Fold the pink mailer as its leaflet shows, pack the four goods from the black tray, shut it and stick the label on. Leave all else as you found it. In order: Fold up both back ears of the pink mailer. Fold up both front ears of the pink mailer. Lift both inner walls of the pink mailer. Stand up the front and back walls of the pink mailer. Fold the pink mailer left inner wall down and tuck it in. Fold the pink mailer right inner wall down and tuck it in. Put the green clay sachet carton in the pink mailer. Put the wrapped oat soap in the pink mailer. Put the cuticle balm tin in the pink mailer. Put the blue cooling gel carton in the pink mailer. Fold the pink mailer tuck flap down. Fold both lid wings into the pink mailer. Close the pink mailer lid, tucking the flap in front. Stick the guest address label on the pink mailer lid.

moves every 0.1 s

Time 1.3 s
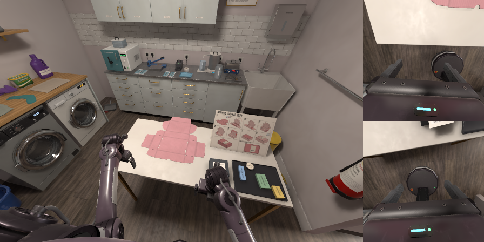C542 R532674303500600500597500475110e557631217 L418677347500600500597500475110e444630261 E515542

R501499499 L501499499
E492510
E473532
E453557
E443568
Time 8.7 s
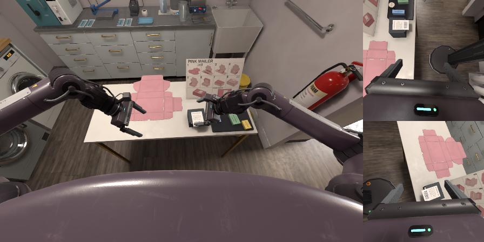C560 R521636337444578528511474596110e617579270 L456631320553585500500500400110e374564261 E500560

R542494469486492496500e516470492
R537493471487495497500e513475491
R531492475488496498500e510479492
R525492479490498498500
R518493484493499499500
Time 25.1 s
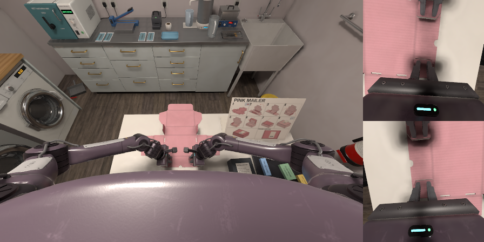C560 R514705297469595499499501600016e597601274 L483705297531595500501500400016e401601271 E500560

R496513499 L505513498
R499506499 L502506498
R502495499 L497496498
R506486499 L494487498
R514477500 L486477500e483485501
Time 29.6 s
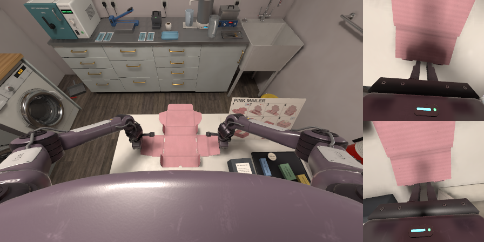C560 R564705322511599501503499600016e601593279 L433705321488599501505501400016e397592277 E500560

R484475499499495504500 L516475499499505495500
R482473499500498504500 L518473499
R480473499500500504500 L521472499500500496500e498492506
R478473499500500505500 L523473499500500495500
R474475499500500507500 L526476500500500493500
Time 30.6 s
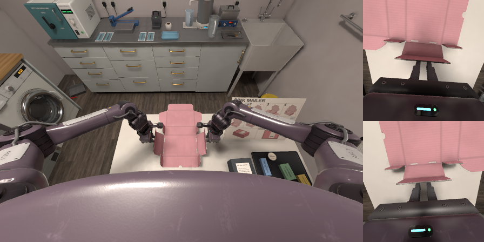C560 R539682323488599500499500600016e603588281 L457682322511599500501500400016e395588279 E500560

R465499498500500510500 L535499499500500490500
R468502499500500509500 L531502499500500491500
R475503499 L525504499
R485503499 L515503499
R505499499500500499500 L496499499501500501500
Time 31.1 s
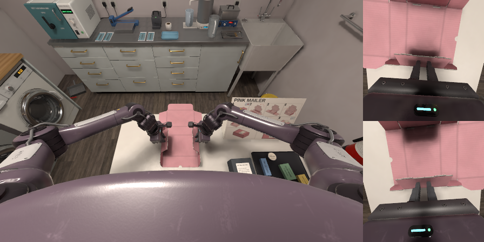C560 R522683322474597499499500600016e598592283 L474683322525597500501500400016e400592281 E500560

R524495499500500496500 L476495499500500503500
R535494499501500493500 L465495498500500507500
R539498499501500490500 L462497498500500510500
R538503499500500489500 L463502499500500511500
R534505500500500490500 L466505500500500510500
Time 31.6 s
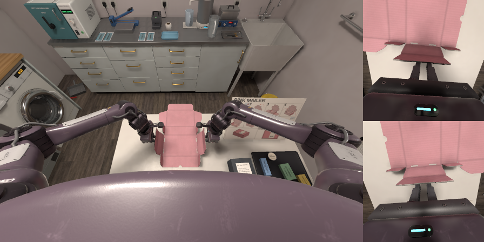C560 R539682322488599500499500600016e604588281 L457682322512599500501500400016e394587279 E500560

R525496500 L475497499e493490499
R515486497500500500518 L487486499500500499515
R503487487500500502500 L509486497500500497500
R493494476500500502540 L529493496500500496533
R488497468500500501540 L544497496500500496500
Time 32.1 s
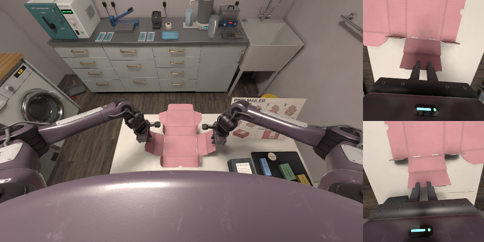C560 R545679317491600500499500600024e610585277 L456679321511599500501500400016e393585279 E500560

R486498464500500501540 L549499496500500496540
R483501464500500501540 L551503497500500496530
R479505466500500500531e496507499 L550508498500500497517
R474512472 L547513498
R473519479 L545517499
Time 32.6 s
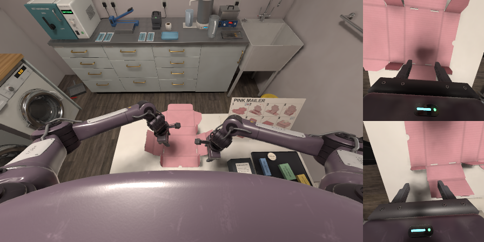C560 R534681300490599501499499600082e608590274 L483682320517599500501500400060e408594286 E500560

R478527486 L544521499
R484531491 L541524499
R492531496500500501500 L531529499
R497528498 L520532499
R499523499 L509531499
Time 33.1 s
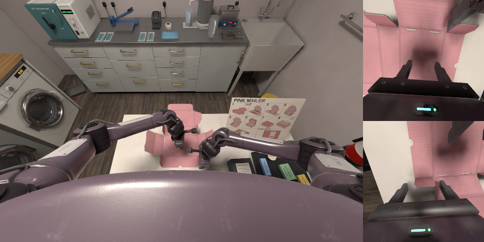C560 R527698295489599500499500600084e600598274 L503697320517599499501499400060e428602289 E500560

R499519499 L502527499
R499514499 L499519500
R499509499 L498513499
R500504499 L499506499
hold
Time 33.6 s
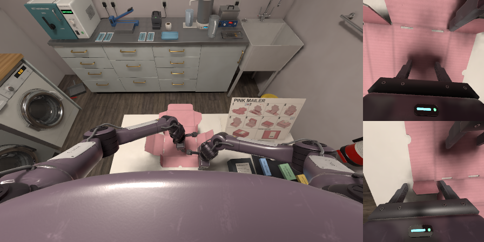C560 R527705295489599500499500600084e599600273 L503708320517599500501500400060e433604287 E500560

hold
hold
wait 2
R499499500 L499499499
L498499498
hold
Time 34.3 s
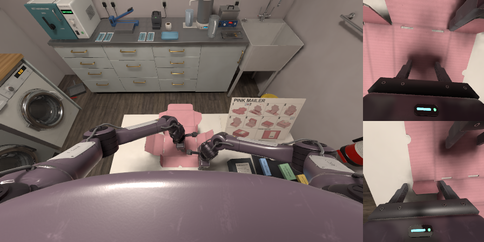C560 R527705296489599500499500600084e599600273 L503707320517599500501500400060e432604287 E500560

hold
L500499499
hold
R499499500 L500502499
R498498502 L499507500
R499497505 L498510499
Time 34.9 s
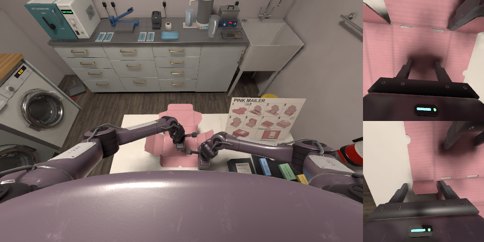C560 R527704296489599500499500600084e598600274 L503709320517599500501500400060e433605287 E500560

R499496506 L499510499
R499493507 L500508499
R499489509 L500510498
R500486513
R500486515
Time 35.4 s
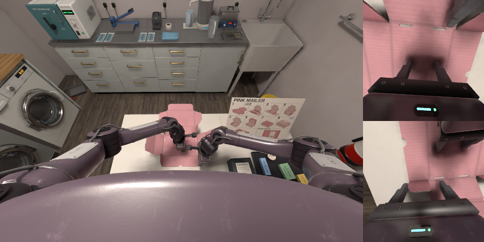C560 R527700302489599500499500600085e598599277 L503710322517599500501500400060e435605289 E500560

R500486519
R500487522
R500489526
R500493529e493495514
R499498531 Le502501500
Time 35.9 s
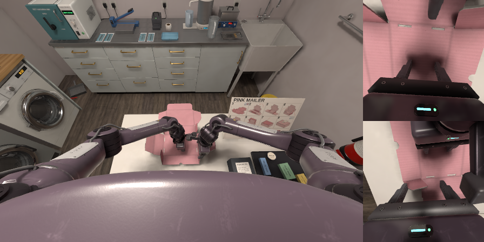C560 R526693310489599498499502600086e596596283 L503710323517599500501500400060e436605289 E500560

R499503531
R500509528
R501513523
L499510497
R502506492
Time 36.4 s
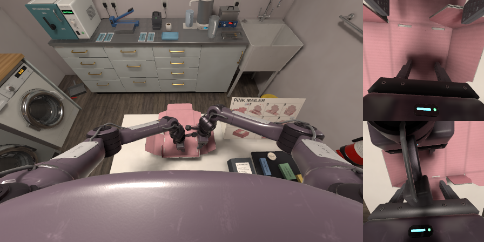C560 R526692324489599498499502600084e591595288 L504710322517599500501500400060e436604289 E500560

R502502478
R503502472
R503503472
R502502473
R500495484
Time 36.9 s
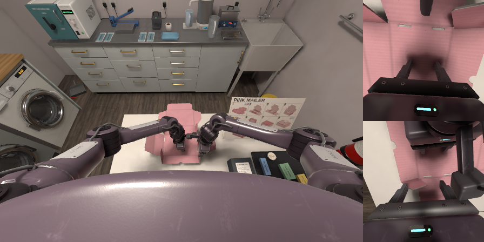C560 R527692311489599499499501600084e597596281 L503710322517599500501500400060e435604289 E500560

R499484502
R498482523
R499490539
R500497548
R500500551
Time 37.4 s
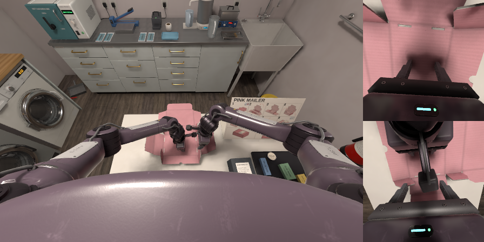C560 R526686324489599500499500600084e593593287 L503710322517599500501500400060e435604289 E500560

R500502551
R500503551
R500511544
R500524531
R501532516
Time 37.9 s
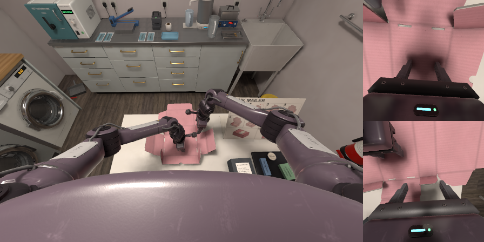C560 R526690347489599500499500600084e576592297 L503710321517599500501500400060e435604288 E500560

R501531505
R502526500
R502518499
R501511499
hold
